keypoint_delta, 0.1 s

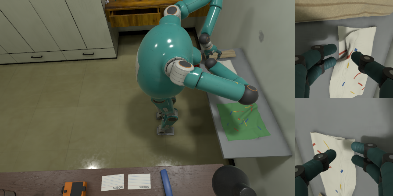R 480 949 706, 57 82 1, -82 57 -1, 23, tips 0 -20 145, 12 19 147, -12 19 147. L 483 953 935, 57 82 0, 82 -57 3, 22, tips 0 20 145, 12 -19 146, -12 -19 147. Base. Camera 1840, -4 85 53, 100 5 0

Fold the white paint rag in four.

R509481499479519499482508499t500500500i500500500m500500500 L506481501487513498475510499t500500500i500500500m500500500
